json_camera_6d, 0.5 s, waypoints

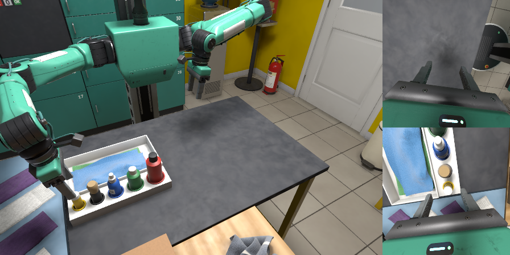R -344 162 663, 14 73 67, 45 55 -70, 66. L 13 -148 981, -16 83 53, -45 -54 71, 66. Base. Camera 667, 1 -79 -61
{"right": {"position": [-0.344, 0.162, 0.663], "rotation": [0.879, -0.404, 0.254, 0.455, 0.549, -0.702], "gripper": 0.066}, "left": {"position": [0.013, -0.148, 0.981], "rotation": [-0.877, 0.129, -0.463, -0.453, -0.539, 0.710], "gripper": 0.066}, "base": [0.000, 0.000, 0.000]}

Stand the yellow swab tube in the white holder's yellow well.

{"right": {"position": [-0.372, 0.079, 0.676], "rotation": [0.879, -0.403, 0.255, 0.455, 0.549, -0.701], "gripper": 0.066}, "left": {"position": [0.013, -0.148, 0.981], "rotation": [-0.877, 0.129, -0.462, -0.453, -0.538, 0.710], "gripper": 0.066}, "base": [0.000, 0.000, 0.000]}
